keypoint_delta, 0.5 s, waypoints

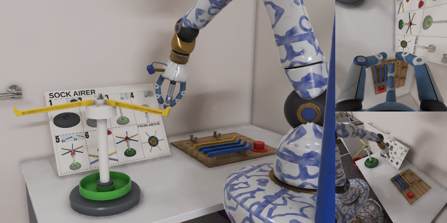R -4 220 1102, -25 94 23, 5 -23 97, 23, tips 0 -20 146, 17 10 147, -17 9 146. Base. Camera 1217, 0 22 98, 100 1 0

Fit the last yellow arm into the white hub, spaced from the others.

R603596646557508465520516470i500500500m500500500 B500500500
